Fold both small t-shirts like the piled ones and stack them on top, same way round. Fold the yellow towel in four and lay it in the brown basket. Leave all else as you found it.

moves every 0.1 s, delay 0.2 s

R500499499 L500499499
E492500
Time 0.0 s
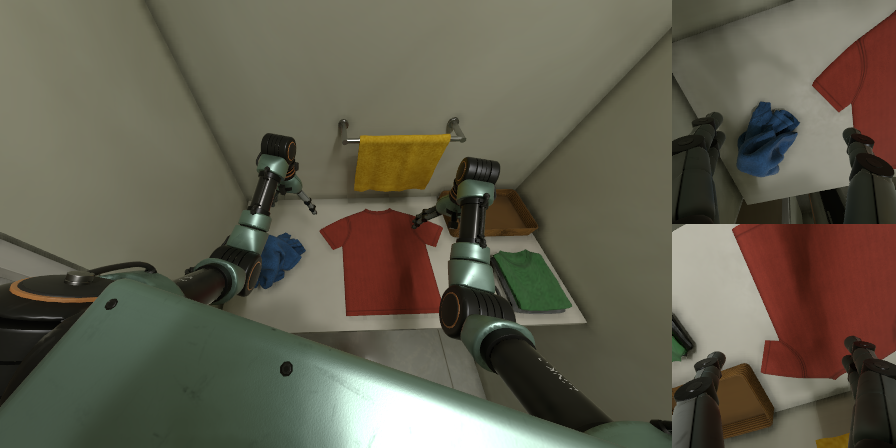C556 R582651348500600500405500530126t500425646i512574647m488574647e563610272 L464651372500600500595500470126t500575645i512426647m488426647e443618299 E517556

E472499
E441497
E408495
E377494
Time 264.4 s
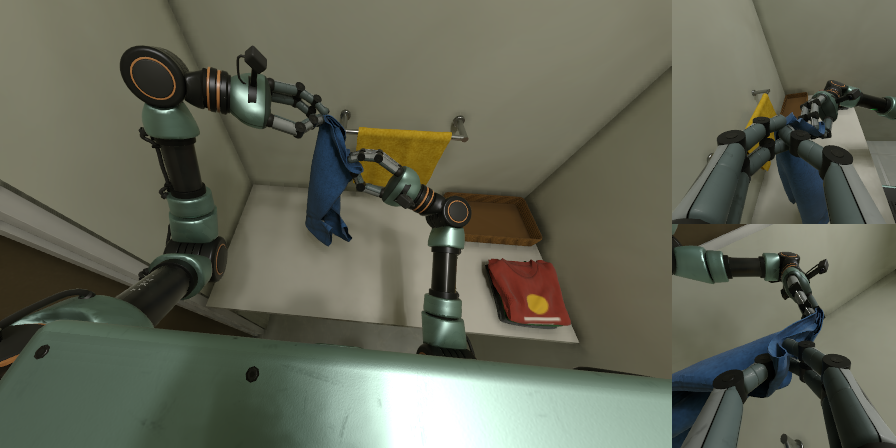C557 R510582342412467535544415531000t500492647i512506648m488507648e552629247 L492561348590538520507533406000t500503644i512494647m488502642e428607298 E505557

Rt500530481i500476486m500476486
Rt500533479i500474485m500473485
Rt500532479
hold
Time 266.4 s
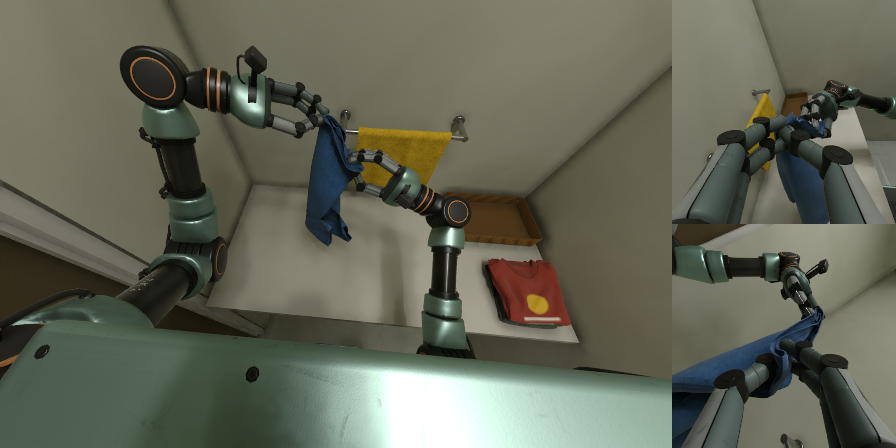C557 R510582342412467535544415531000t500494646i512503647m488506648e552629247 L492561348590538520507533406000t500503644i512494647m488502642e428607298 E505557

hold
R503496498496499500500
R505492499491498500500
R508488499487496500500
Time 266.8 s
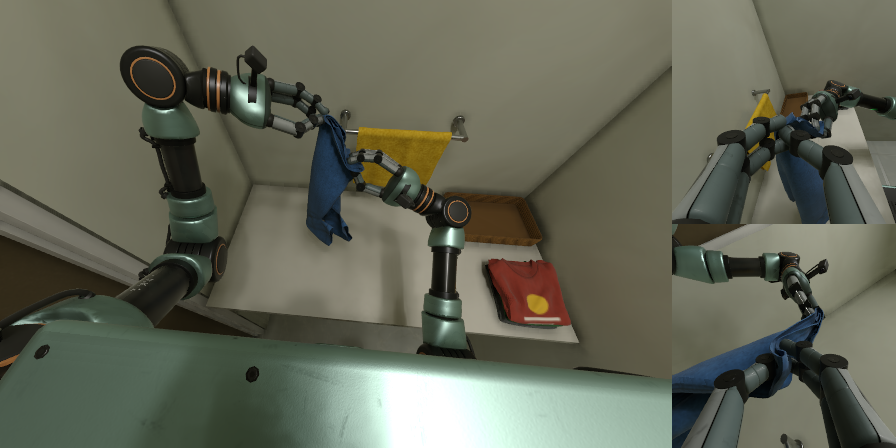C557 R510582342412467535544416531000t500494646i512503647m488506648e552629247 L492561348590538520507533406000t500503644i512494647m488502642e428607298 E505557

R510486499484495499500
R511485499482495499500
R511484500481495499500
R510483500482495499500
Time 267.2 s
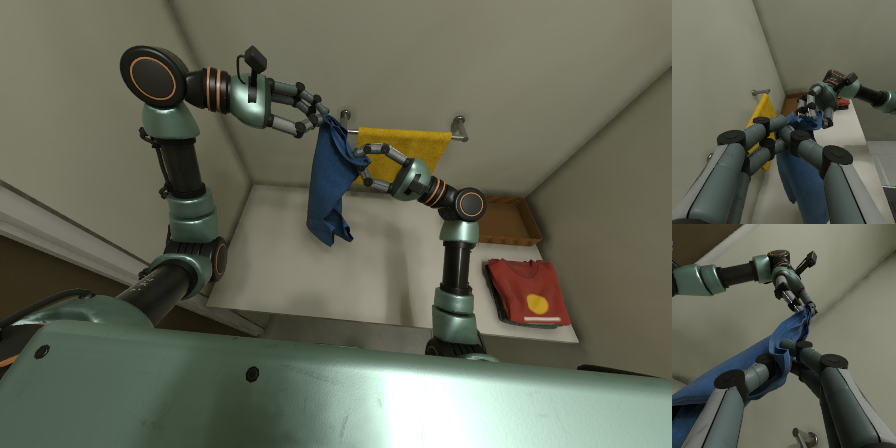C557 R513578342410475535541423550000t500494646i512503647m488506648e557628250 L492561348590538520507533406000t500503644i512494647m488502642e428607298 E505557

R509481500482495499500
R508481500481495499500
R507481501481495499500
R506479501482495499500
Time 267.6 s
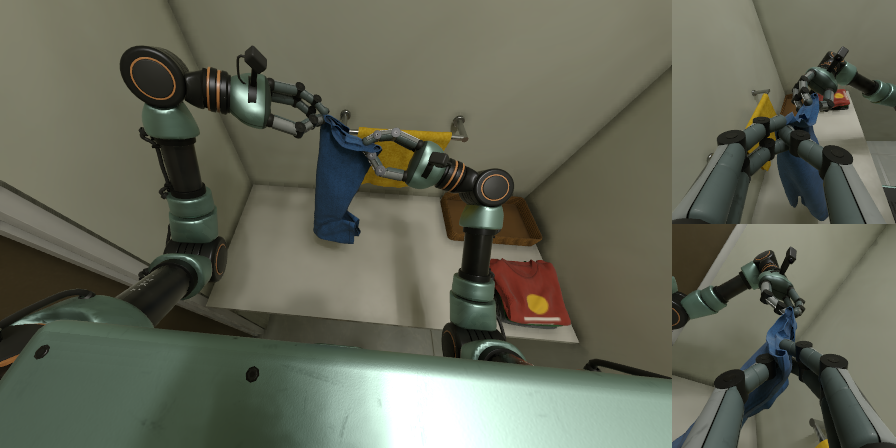C557 R517571343407486534536439571000t500494646i512503647m488506648e566626257 L492561348590538520507533406000t500503644i512494647m488502642e428607298 E505557

R505478502482495500500
R505477502481495500500
R504476502481495499500
R504475502482495499500
